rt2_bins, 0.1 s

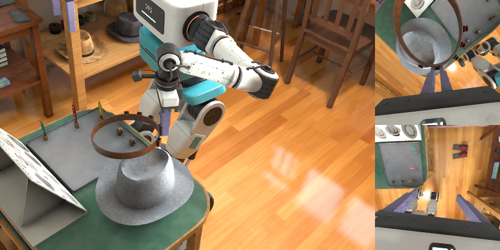R 417 -143 356, 0 0 -100, 0 -100 0, 128. L 347 443 252, 1 1 -100, -38 -92 -1, 14. Base. Camera 909 1291 1164, -46 -60 -66, -83 56 7

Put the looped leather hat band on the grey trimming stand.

0 128 128 128 128 128 128 0 123 130 126 128 128 148 254 128 128 128
